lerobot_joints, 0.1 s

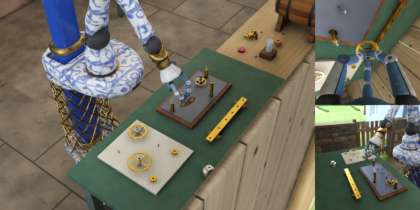R joints 1 11 5 139 12 -5 -8, 501 26 953, 59 3 -81, 81 -3 59, 7, tips 0 -11 146, 11 6 146, -9 5 146. Torso joints 531. Base. Camera 1177 -970 2094, -45 55 -70, 79 61 -4
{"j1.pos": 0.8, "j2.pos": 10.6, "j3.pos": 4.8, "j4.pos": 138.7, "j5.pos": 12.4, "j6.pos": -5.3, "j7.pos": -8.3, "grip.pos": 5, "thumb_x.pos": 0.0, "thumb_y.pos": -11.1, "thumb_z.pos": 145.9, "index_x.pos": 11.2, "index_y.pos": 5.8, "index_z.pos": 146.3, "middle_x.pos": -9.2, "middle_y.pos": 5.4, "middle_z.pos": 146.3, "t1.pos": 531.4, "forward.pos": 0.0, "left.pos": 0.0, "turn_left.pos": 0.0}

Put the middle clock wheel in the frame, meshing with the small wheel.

{"j1.pos": -15.9, "j2.pos": 9.3, "j3.pos": -7.3, "j4.pos": 136.0, "j5.pos": 15.9, "j6.pos": 3.1, "j7.pos": -5.9, "grip.pos": 0, "thumb_x.pos": 0.0, "thumb_y.pos": -1.2, "thumb_z.pos": 140.8, "index_x.pos": -2.7, "index_y.pos": -1.6, "index_z.pos": 138.7, "middle_x.pos": 4.5, "middle_y.pos": -0.1, "middle_z.pos": 138.3, "t1.pos": 531.4, "forward.pos": 0.1, "left.pos": 0.0, "turn_left.pos": 0.0}
